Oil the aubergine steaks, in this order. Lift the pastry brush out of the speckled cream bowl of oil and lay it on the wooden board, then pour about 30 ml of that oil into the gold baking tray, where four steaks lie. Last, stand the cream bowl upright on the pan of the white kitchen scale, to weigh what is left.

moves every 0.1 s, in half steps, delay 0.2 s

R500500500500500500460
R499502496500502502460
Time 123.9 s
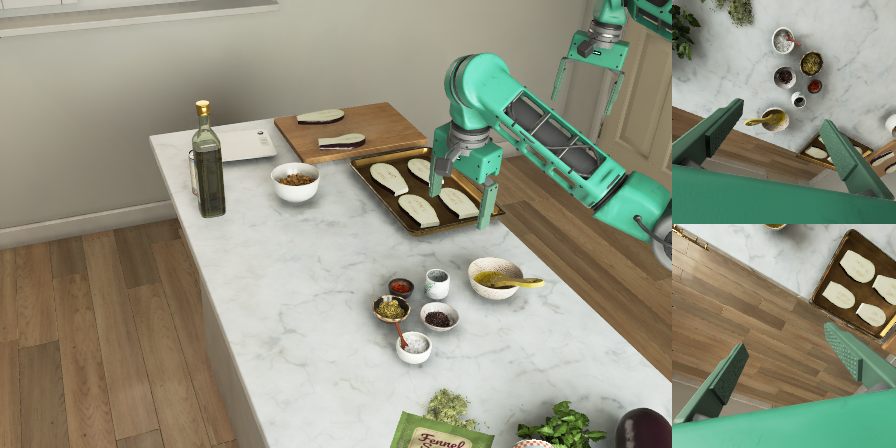C533 R635655612489599496411492545104e703605544 L555664518502599513437491577104e627635460

R496506491500506502460
R491512477499514506500e507536485 Le500498500
R483518466498522510500
R480526453495530513460
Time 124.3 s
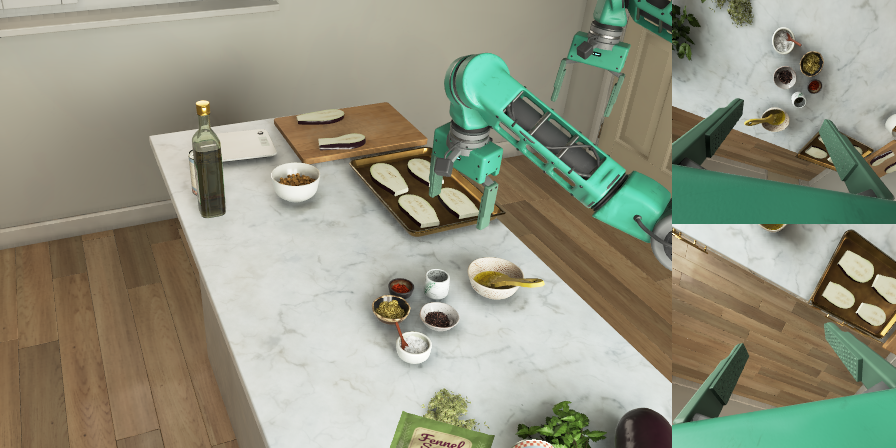C533 R634656610488599496412491547104e704606543 L555664518502599513437491577104e627635460

R477528448495534515460
R475532445497536516500
R475532445496536518500
R475532445496536518500
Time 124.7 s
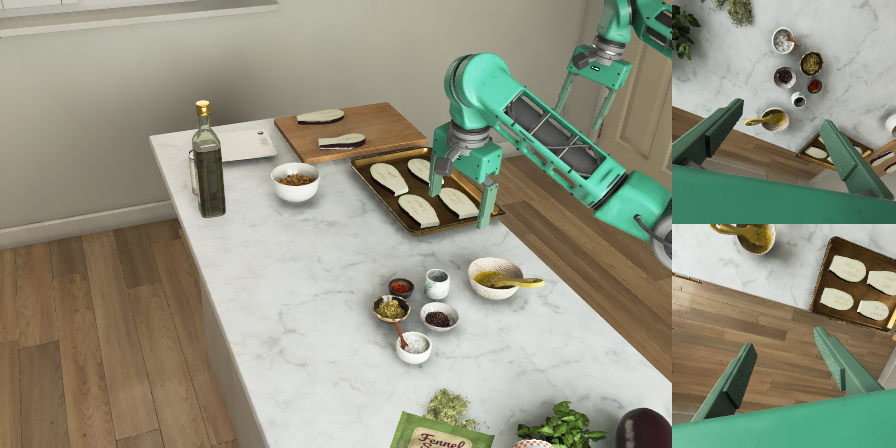C533 R630660601477597497425484565072e707616537 L555664518502599513437491577104e627635460

R477530448494536517500
R477530448495536515500
R477532448495536515500
R475532447496536518500
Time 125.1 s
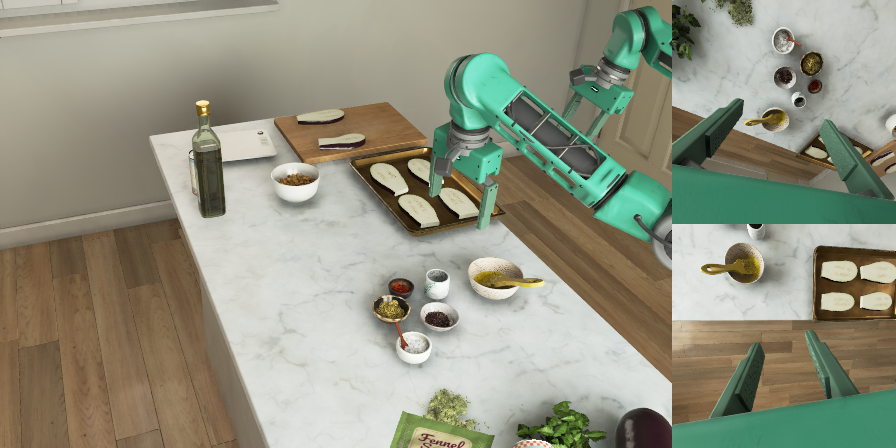C533 R625667590466594502447479582054e713627527 L555664518502599513437491577104e627635460

R477532446496536518500
R477530446496536518500
R477530448494536517500
R476530450494536517500
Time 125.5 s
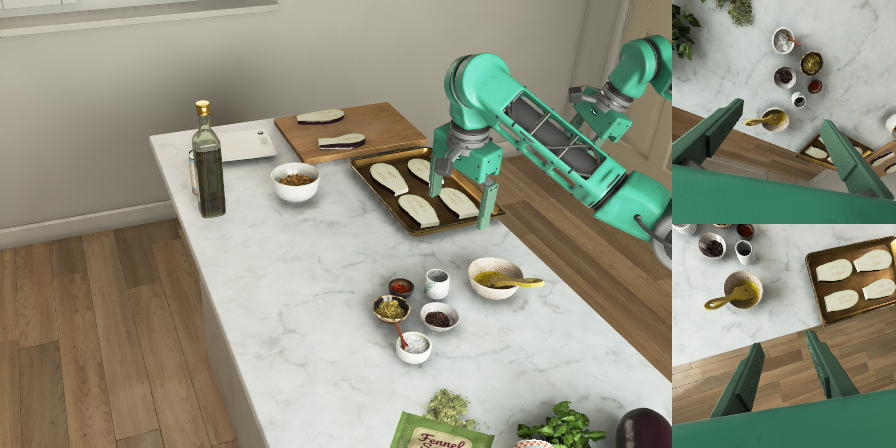C533 R620673579457590510471476593054e719635518 L555664518502599513437491577104e627635460

R476528450496536518500
R479530448497536516500
R479530448495538515500
R480530451494538517500
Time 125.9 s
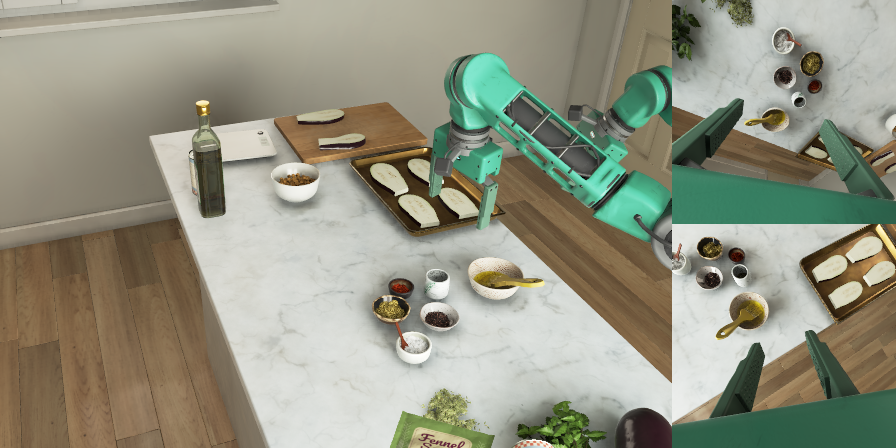C533 R615679569450585519498477597054e726641510 L555664518502599513437491577104e627635460

R480530451496536518500
R481532449496536518500
R479530448496536518500
R481530449494536517500
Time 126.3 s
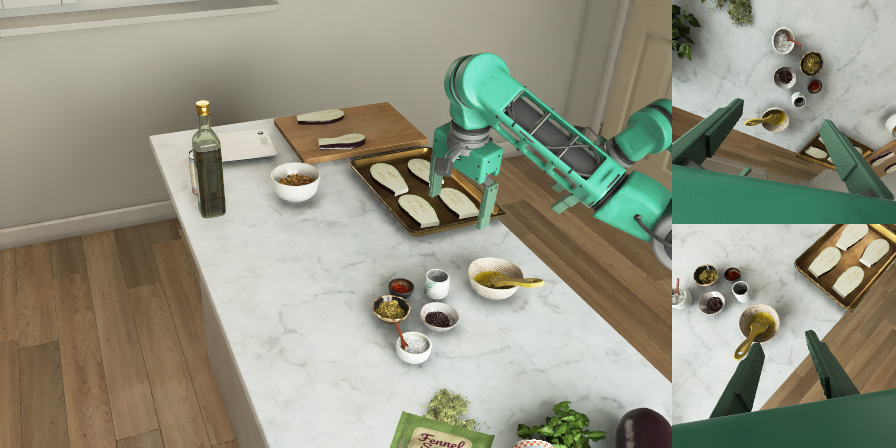C533 R611685559447579530526482595054e731645505 L555664518502599513437491577104e627635460

R482528449494536517500
R481528449494536517500
R480530451497536516500
R482528453497536516500
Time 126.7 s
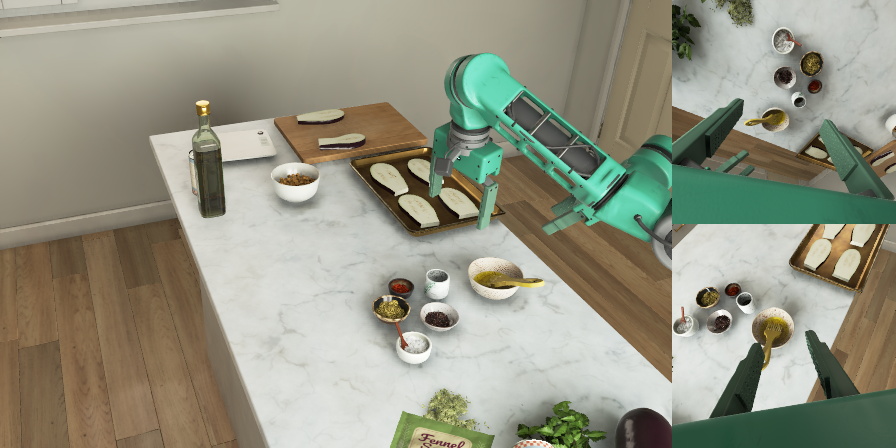C533 R607691548447574541551489586054e733647502 L555664518502599513437491577104e627635460

R485526456497532516500
R489520465495526513500
R493514476496518507500
R497508487
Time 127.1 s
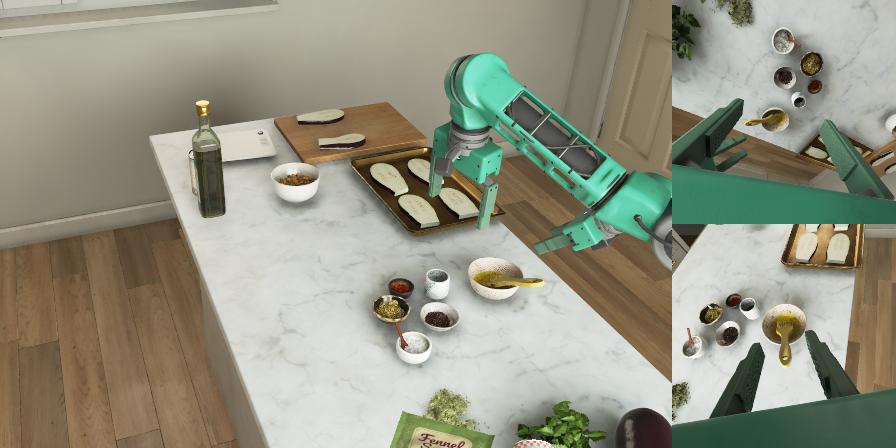C533 R603697539450570551570497572054e730649501 L555664518501599513437491577104e627635460

R499504494500504502500
hold
R500500502500500500500
hold
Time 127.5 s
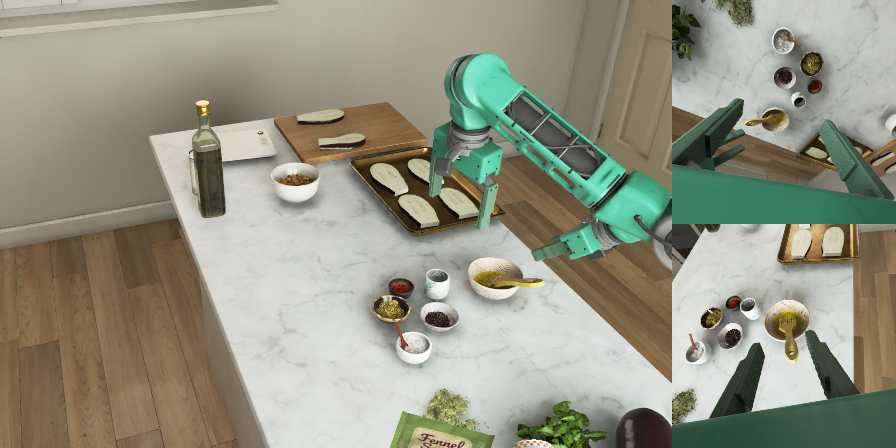C533 R603698537452569554575500567054e728650501 L555664518502599513437491577104e627635460

R500500500
R500502500
R498510502
R495522503
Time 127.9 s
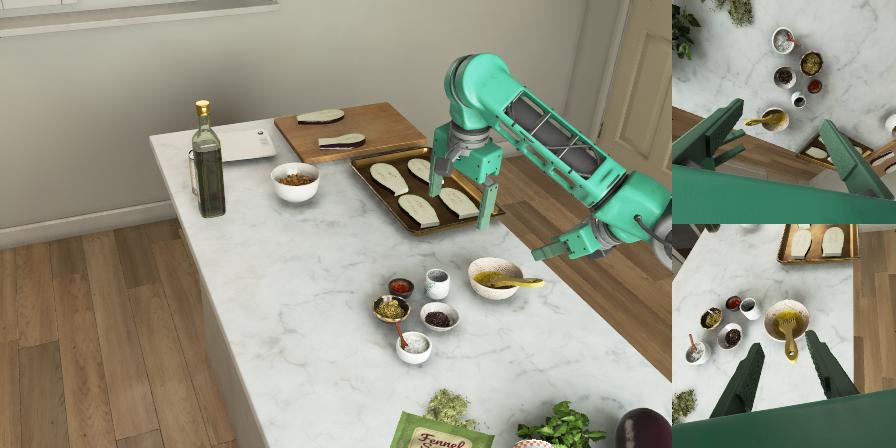C533 R602698537452569554574500567054e728650501 L555664518502599513437491577104e627635460

R492542507
R492558510
R491570512
R489568512
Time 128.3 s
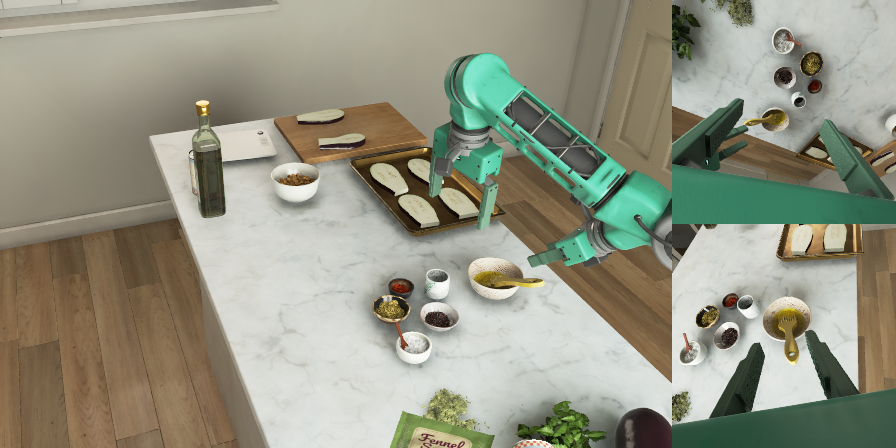C533 R601704538452569554574500567054e726650501 L555664518502599513437491577104e627635460

R490558510
R492544508500500500500
R495532505
R497524503
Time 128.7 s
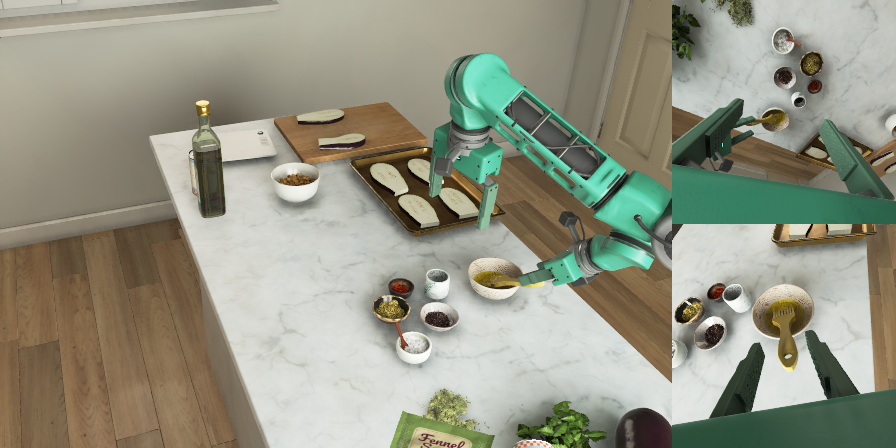C533 R599717540452569554574500567054e722652501 L555664518501599513437491577104e627635460

R498514502
hold
hold
hold
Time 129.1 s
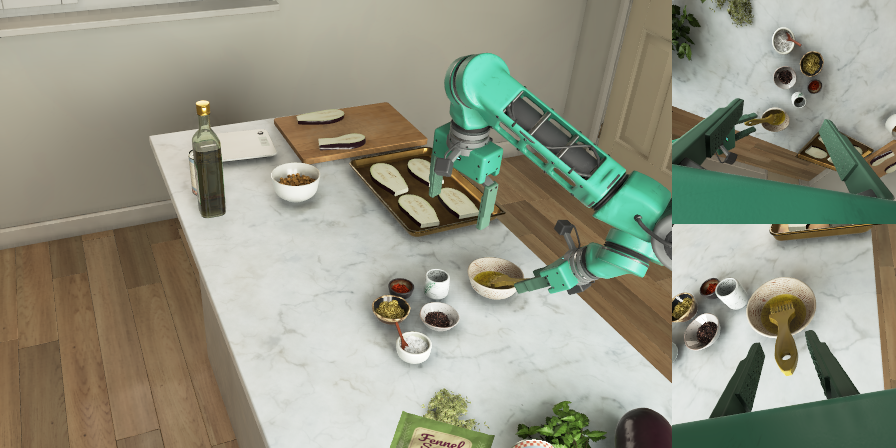C533 R599721541452569554574500567054e720652501 L555664518502599513437491577104e627635460

R502500500498500500460
R500500500498500500460
R500500500500500500460
hold
hold
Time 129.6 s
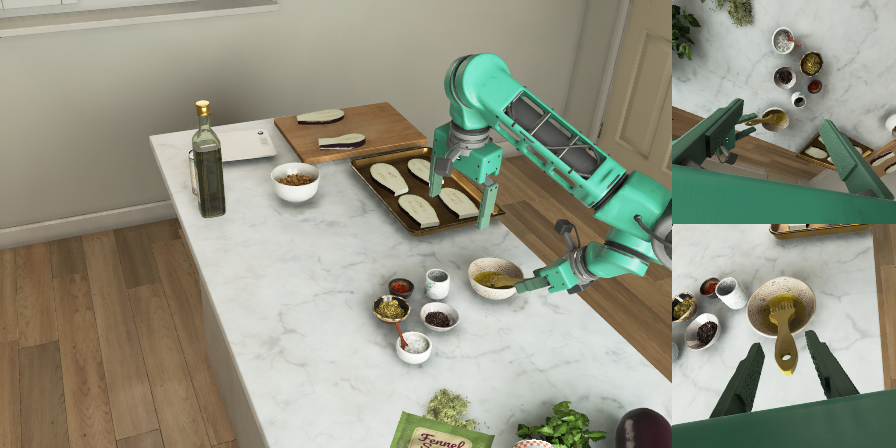C533 R599721541452570553574500567054e720652502 L555664518502599513437491577104e627635460

R500498500500500500460
R500498500500500500460
R500500500500500500465
hold
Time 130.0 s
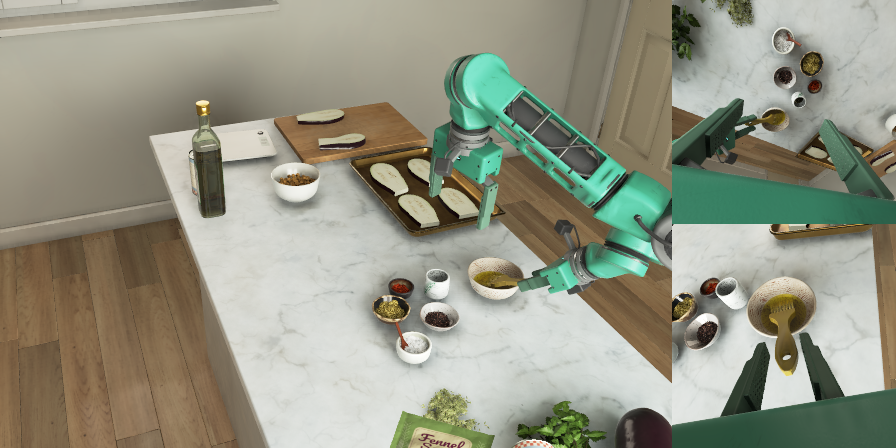C533 R599721541452569554574500567035e720652501 L555664518502599513437491577104e627635460

hold
hold
hold
R500498500
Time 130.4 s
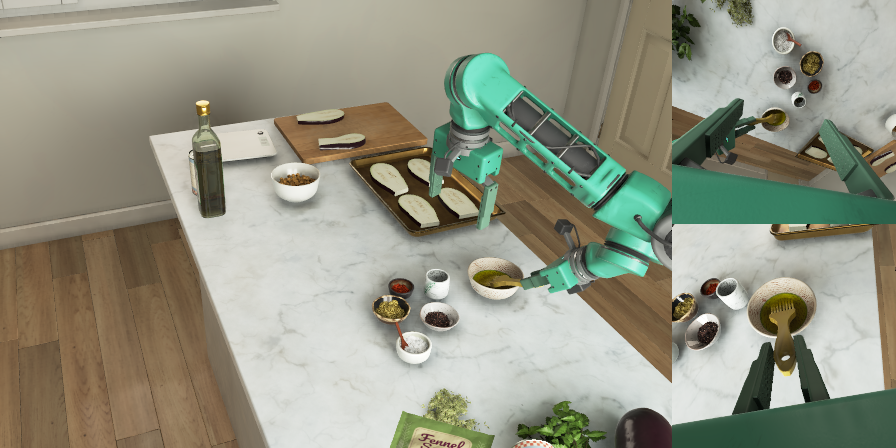C533 R599721541452569554574500567026e720652501 L555664518502599513437491577104e627635460

R502490500
R502474500
R502450498
R503432497
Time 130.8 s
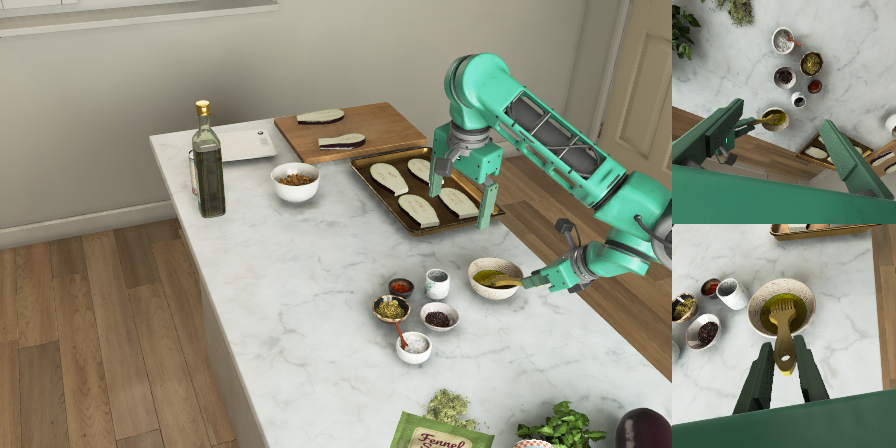C533 R599720541452569554574500567025e721652501 L555664518502599513437491577104e627635460

R503422497
R503426497
R502444498
R500464498
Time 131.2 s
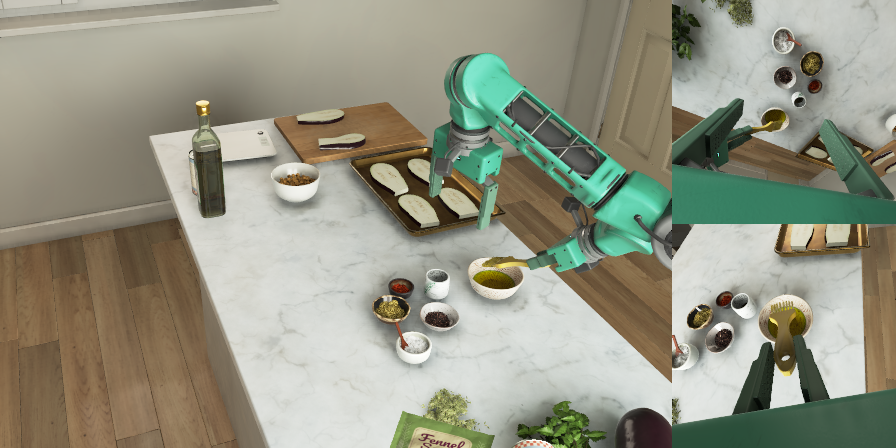C533 R600706540452569553574500567025e724651501 L555664518502599513437491577104e627635460

R500484500
hold
hold
hold
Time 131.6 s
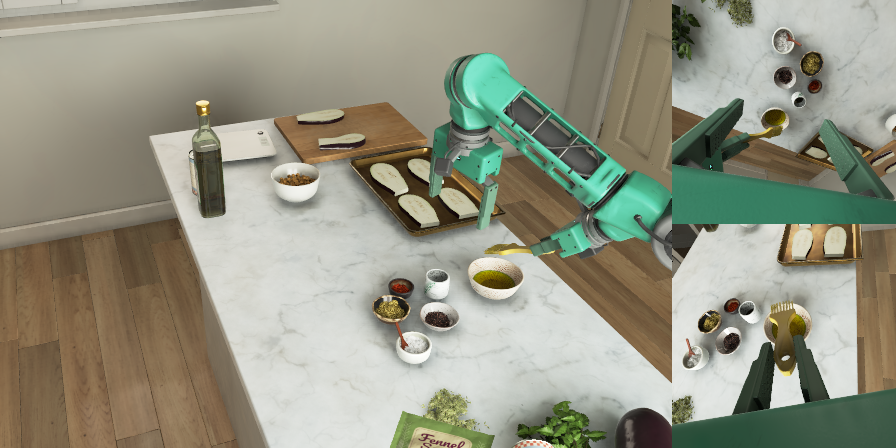C533 R600700540452569554574500567025e725650501 L555664518502599513437491577104e627635460

B501499502
B504495506
B508490513
B513485521
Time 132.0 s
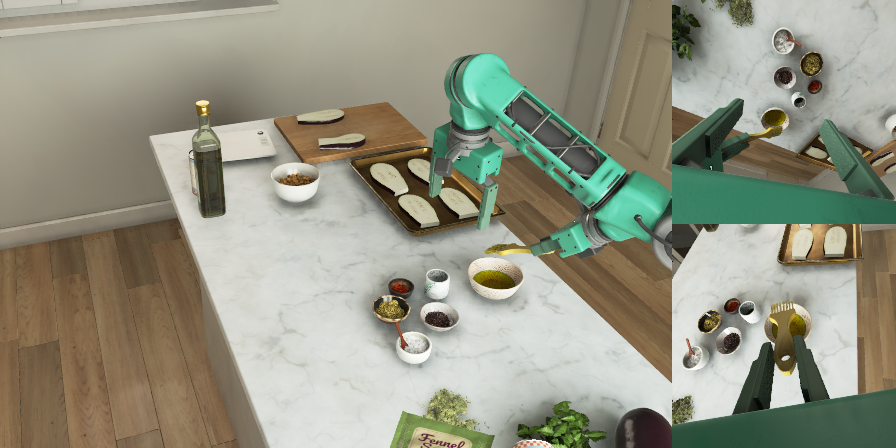C533 R600700540452569553574500567025e725650501 L555664518501599513437491577104e627635460

B518481528
B522477534
B526472540
B530468546
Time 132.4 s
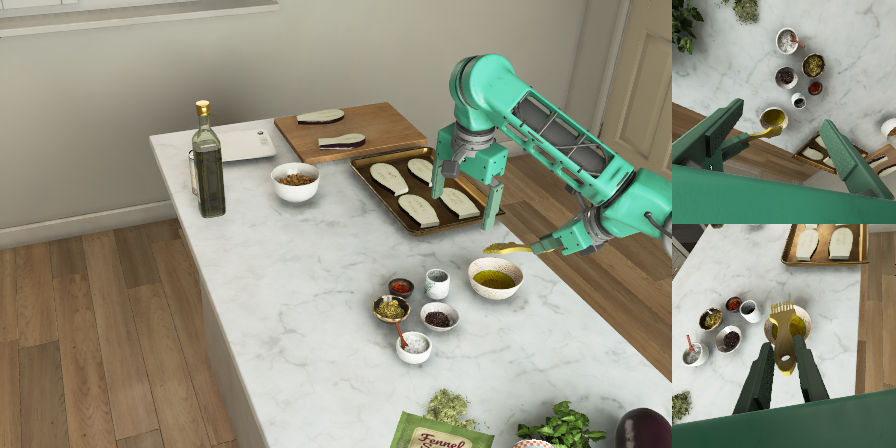C533 R600700542448569550570500572025e727650510 L557664517501599513432491573104e632635464

B534464552
B537461556
R500500500 B541458562
B544455567
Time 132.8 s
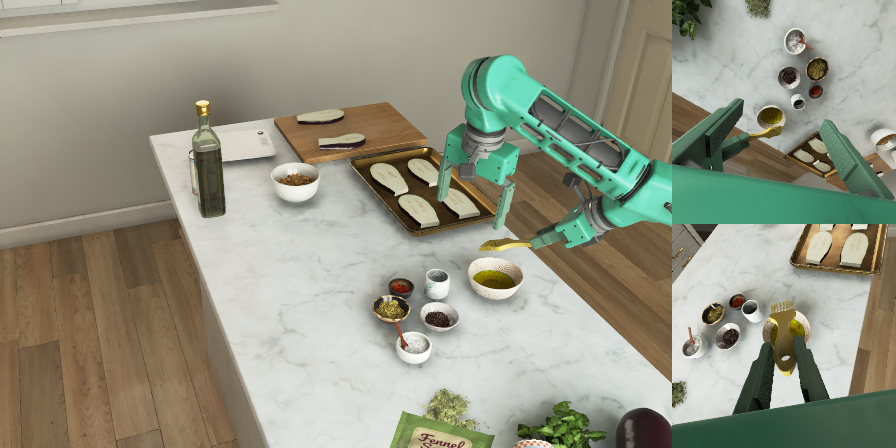C533 R600700547442569543559500581025e729650531 L561664516499599513423491563104e642635473

B547453570
B549450573
B551449576
B552448578
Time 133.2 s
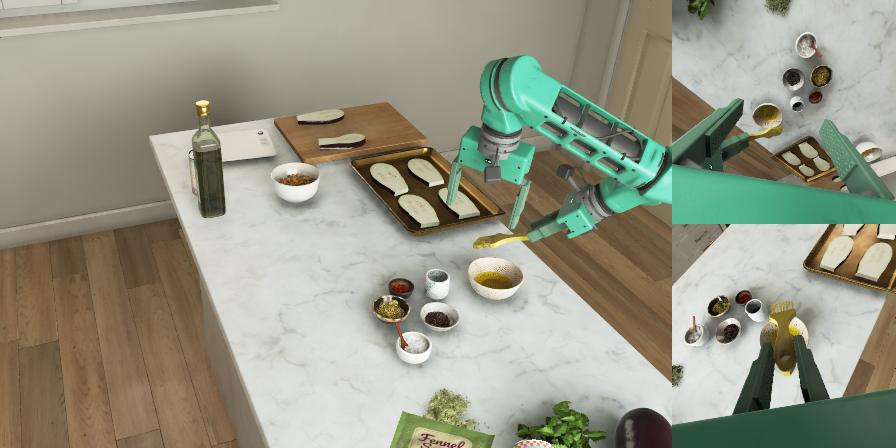C533 R598700553435569531543500591025e729650562 L566664516496599513412491546104e653635488

B553447580
B554446581
B554446581
B554446580
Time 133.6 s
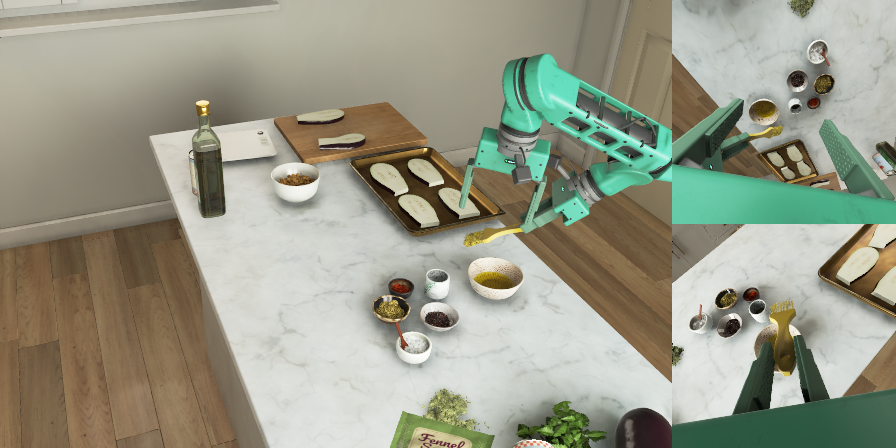C533 R595700560430569515521500598025e720650598 L572664517493599512404491525104e663635509

B554447580
B552448578
B551449577
B549450574
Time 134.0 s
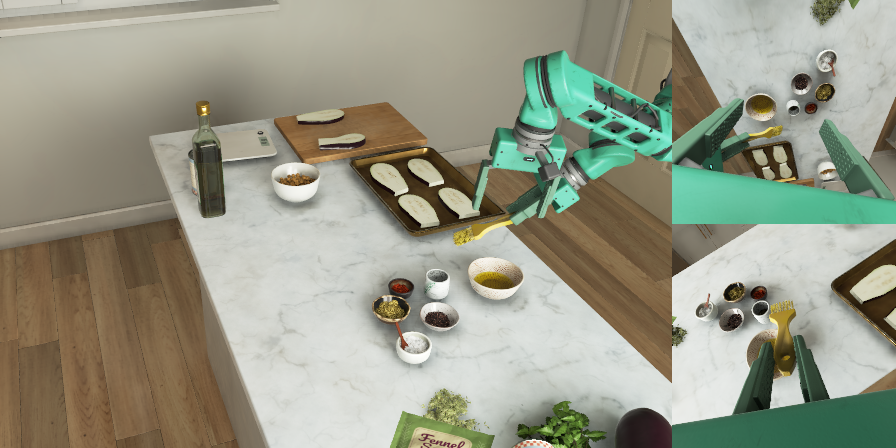C533 R590700567428569498498500600025e704650632 L578664519491599510400491502104e669635533

B547453570
B544455566
B541458563
B537461558
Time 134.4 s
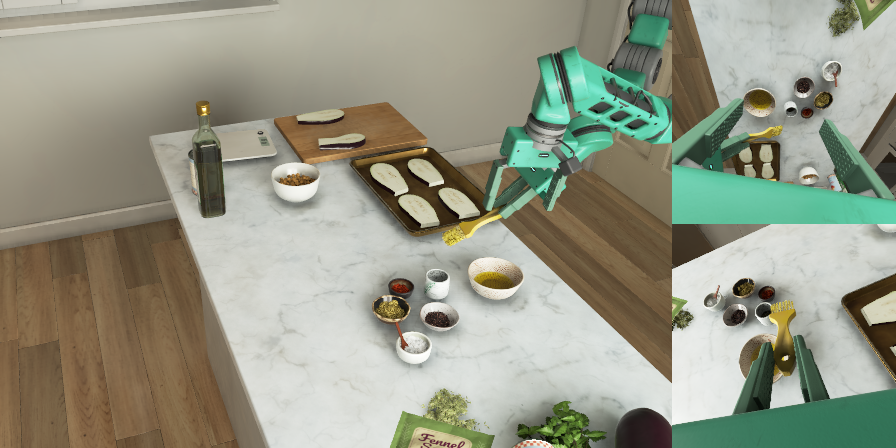C533 R585700571430569483477500597025e681650659 L583664522489599508402491481104e668635555

B534465552
B530468546
B526472540
B522476534
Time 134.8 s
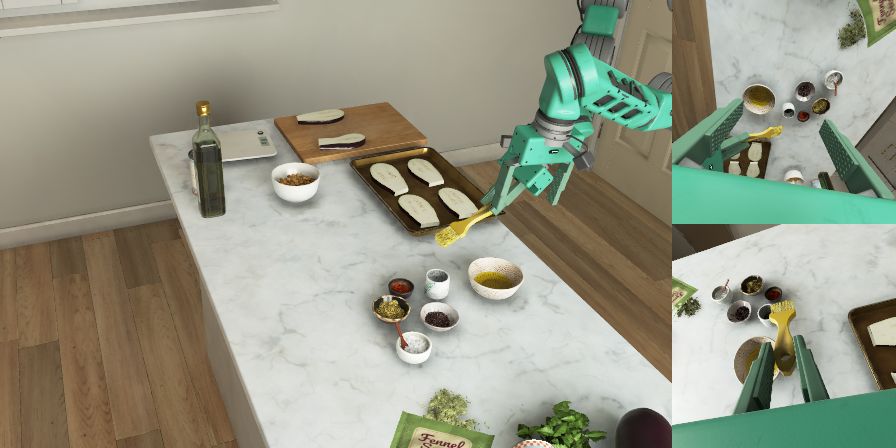C533 R580700573434569472461500592025e660650677 L586664524488599506407491466104e665635572

B518480529
B513485522
B509490514
B505495507
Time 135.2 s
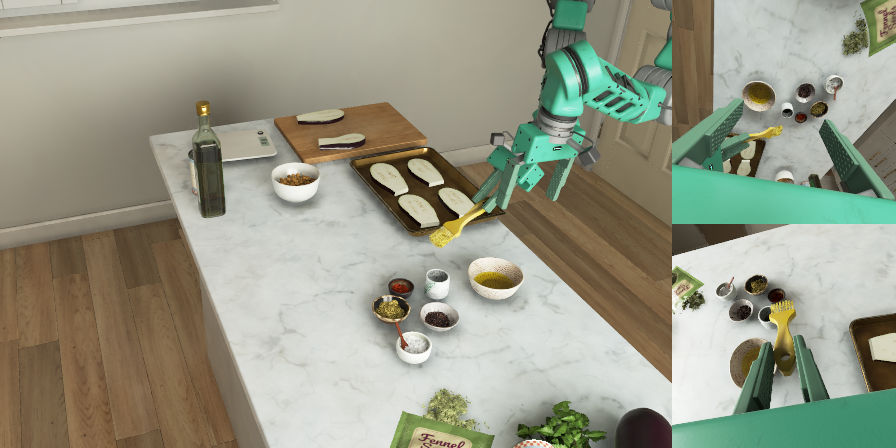C533 R577700575437569466452500588025e645650686 L588664526487599505410491457104e661635582

hold
hold
hold
hold
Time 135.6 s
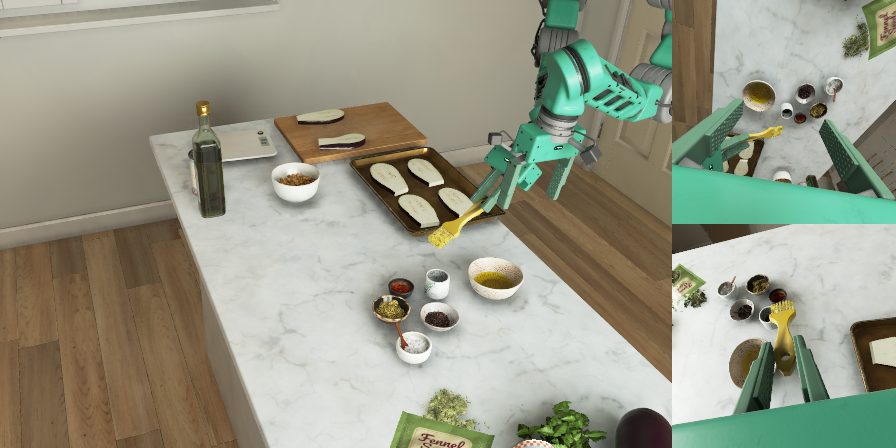C533 R576700575437569464451500587025e641650688 L588664527487599504411491455104e660635585

R495500511500502500500
R492502525500506502500
R485504552499512504500
R479508575501516504500
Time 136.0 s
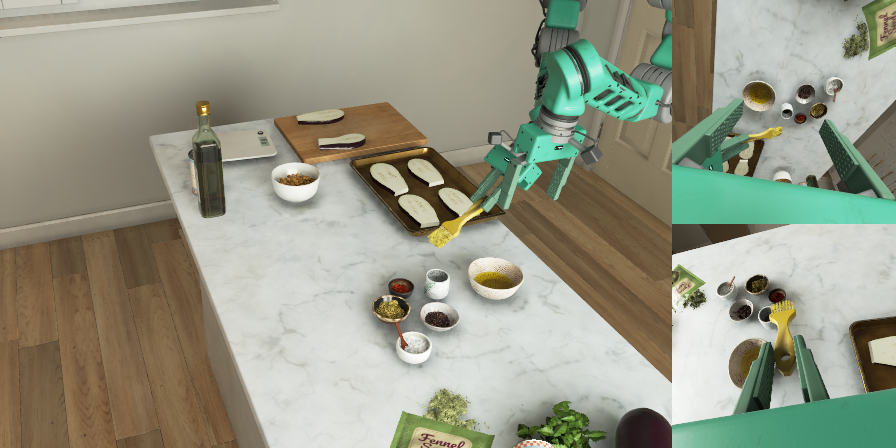C533 R576700577437569465452500588025e641650690 L588664527488599504411491455104e660635584

R472508598501520506500
R467508614501524506500
R466508619500526508500
R464508619500526508500
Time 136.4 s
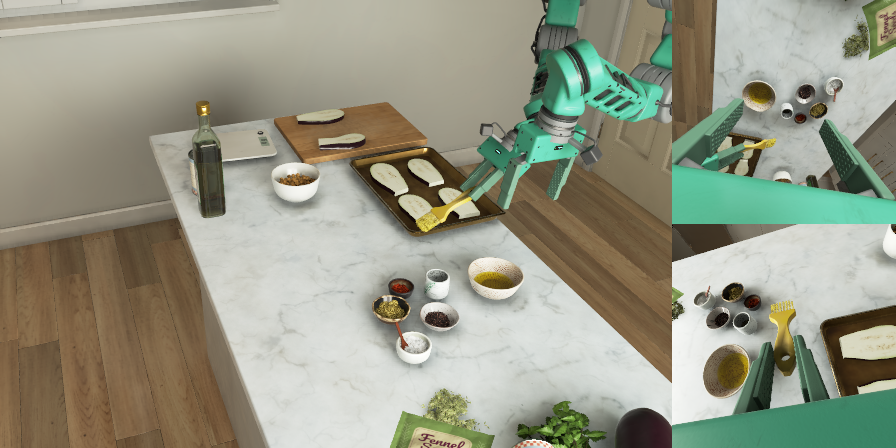C533 R571701595430567474464499593025e644651701 L588664527488599504411491455104e660635584

R466508617502528509500
R468508620503528507500
R468508620500526508500
R468510620500526508500
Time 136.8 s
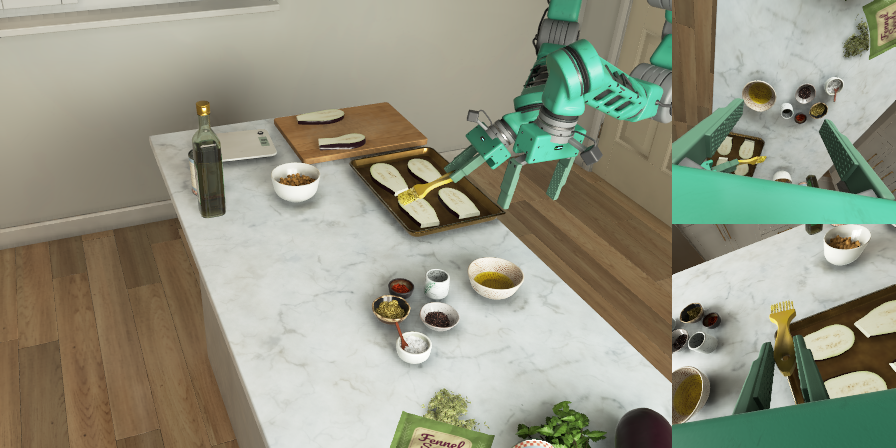C533 R565703616424564486480497598025e648651711 L588664527488599505411491455104e660635584

R468510620502526509500
R468508620503526507500
R469508622501526506500
R469508622500528508500
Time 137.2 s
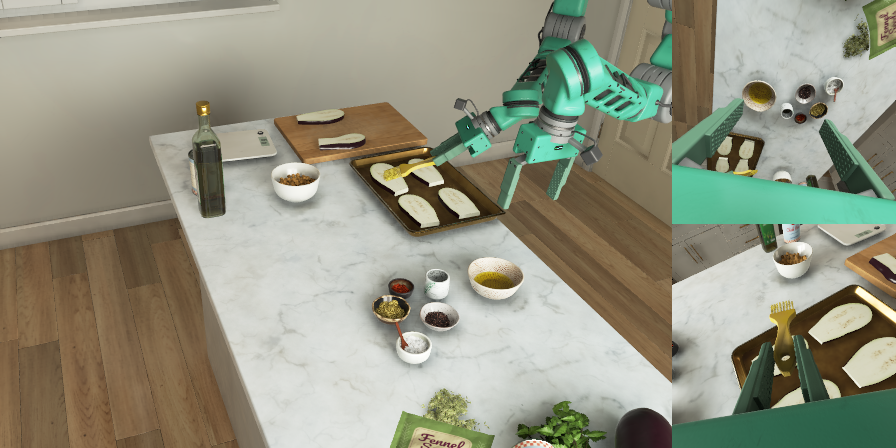C533 R559704641420560500497496600025e654650721 L588664527487599504411491455104e660635585

R468508620500528508500
R470508620502526509500
R470508618502526509500
R472508621500526508500
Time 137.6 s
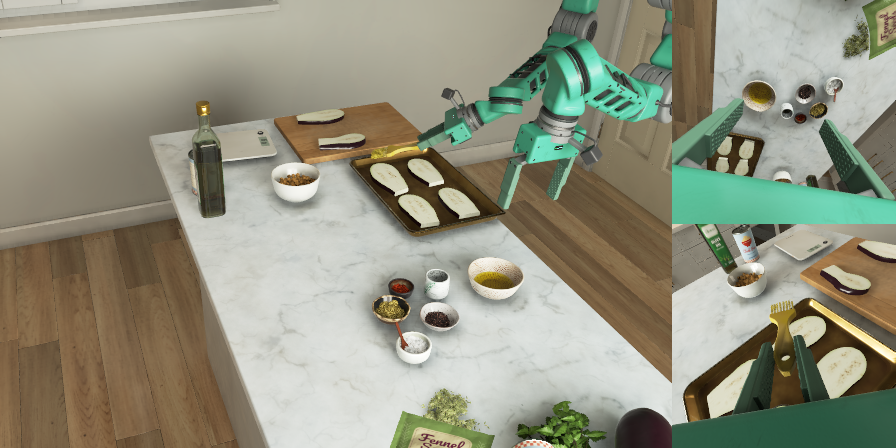C533 R552706665419556515516496599025e662648725 L588664527487599504411491455104e660635585

R470508620500526508500
R472508621501526506500
R470508618503526507500
R470508620502526509500
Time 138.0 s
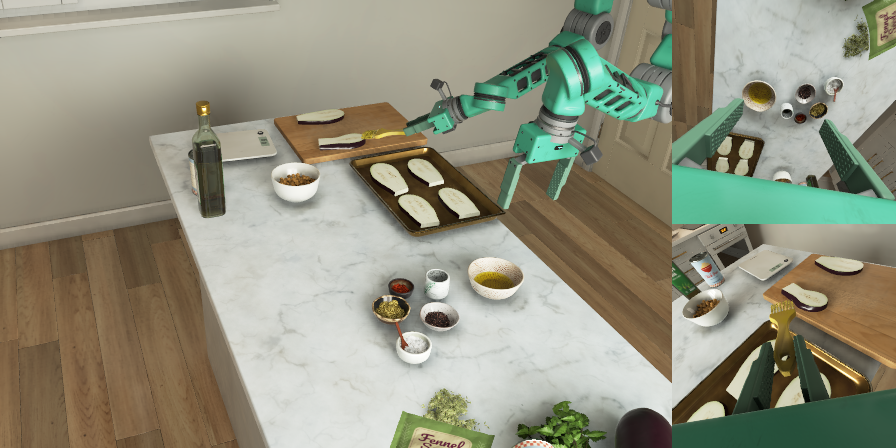C533 R547708690420552530533497594025e671647723 L588664527487599504411491455104e660635585

R472512619502526509500
R472516617500526508500
R471530604501524506500
R474548589501520504500
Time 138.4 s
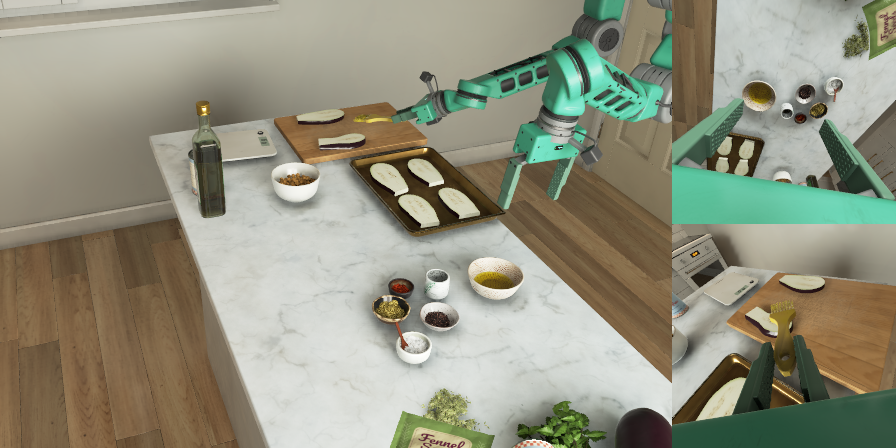C533 R542710714424548544550499587025e675649715 L588664527487599504411491455104e660635585

R482566555
R487572524500504502500
R493566505
R494548501
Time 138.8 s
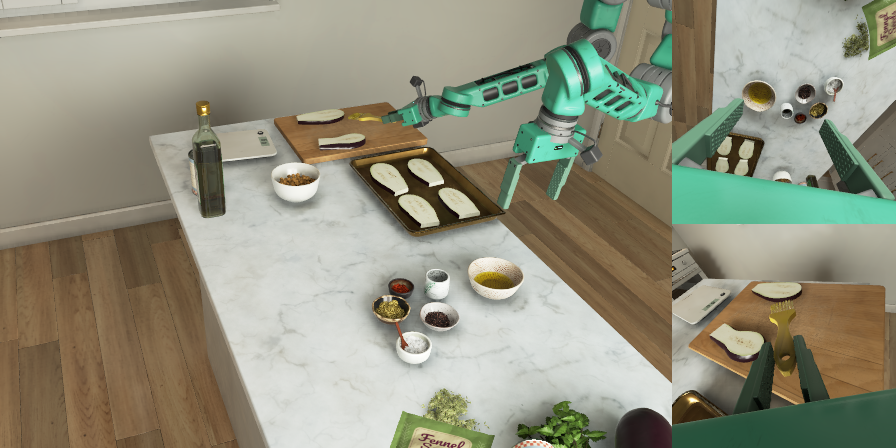C533 R537720730428546553559500581025e669653708 L588664527487599504411491455104e660635585

R498534500
R500526500
R500518498
hold
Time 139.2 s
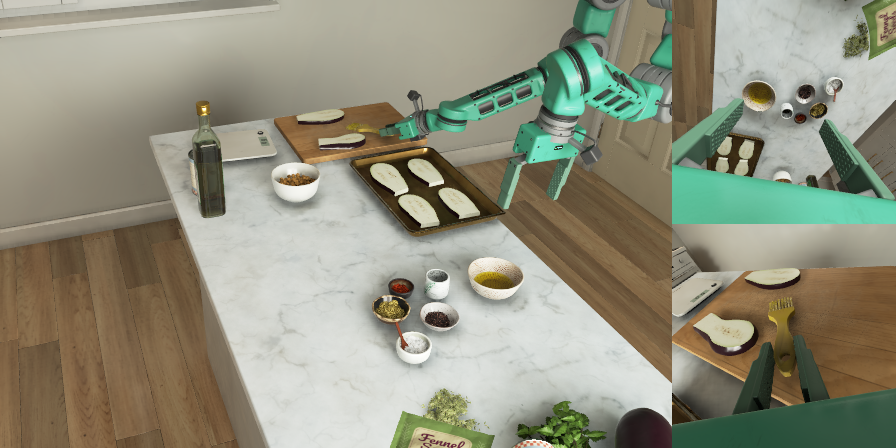C533 R537729730428545553560500580026e665656707 L588664527487599504411491455104e660635585

hold
hold
R502502500500500498512
hold
hold
